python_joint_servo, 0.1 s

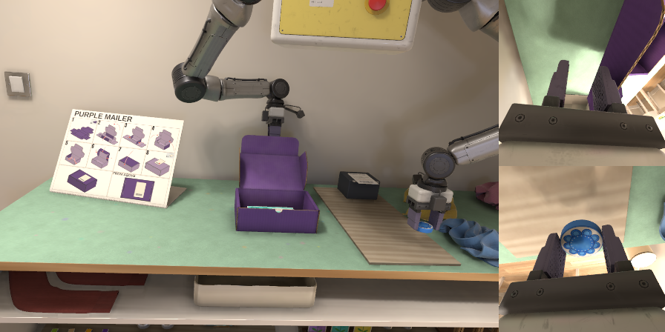R joints -5 60 -81 118 4 -58 65, 59 -291 83, 0 -1 -100, 32 -95 1, 50. L joints 20 40 -53 114 54 -97 -16, 324 188 215, -24 -7 -97, -92 -30 25, 34. Torso joints 752. Base. Camera -879 -10 466, 93 22 -29, 25 -97 7
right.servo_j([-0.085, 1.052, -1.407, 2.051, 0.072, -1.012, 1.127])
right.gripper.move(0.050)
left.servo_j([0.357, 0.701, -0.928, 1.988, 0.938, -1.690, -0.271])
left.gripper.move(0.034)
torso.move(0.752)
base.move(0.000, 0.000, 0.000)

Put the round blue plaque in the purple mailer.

right.servo_j([-0.087, 1.046, -1.406, 2.075, 0.069, -1.041, 1.129])
right.gripper.move(0.040)
